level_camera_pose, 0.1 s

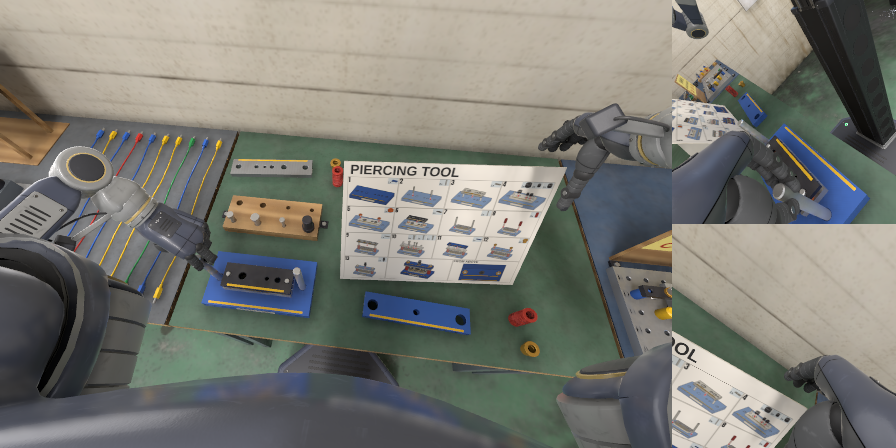R 353 368 289, 0 100 0, 14 0 99, 96, tips 15 -12 123, 21 106 124, 4 106 125, -13 107 122, -28 104 102. L -279 550 208, 2 100 -2, -92 3 39, 5, tips 15 -35 124, 24 -53 126, 5 -58 125, -10 -43 56, -22 -42 51. Base. Head 8 62. Camera 693, 0 88 47, 100 0 0
R588592322500600500514500599096t500500500i500500500m500500500r500500500l500500500 L430637302502600498408503539005t500500500i500500500m500500500r500500500l500500500 B500500500 E500500

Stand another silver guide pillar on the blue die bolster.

L430638302502600498408503539000t502484494i497510496m500509496r500501500
